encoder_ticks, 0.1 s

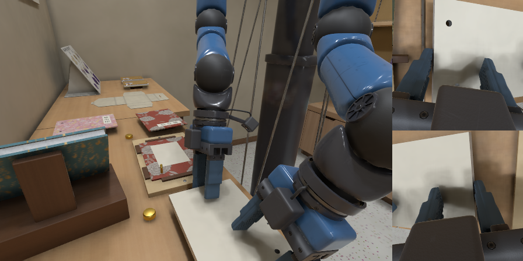R joints -52 15 64 -4 -59 65, 408 186 48, 26 24 -93, -16 -94 -29, 44. L joints 34 1 81 28 -82 -55, 436 333 49, 28 -37 -89, -33 -90 28, 64. Torso joints 845. Base. Camera 625 456 323, -53 -74 -40, -81 58 0
1454,2224,2779,2005,1376,2790,44,2438,2062,2968,2366,1116,1422,64,845,0,0,2048

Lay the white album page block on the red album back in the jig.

1453,2229,2774,2009,1381,2790,42,2438,2063,2965,2372,1112,1416,61,845,0,0,2048
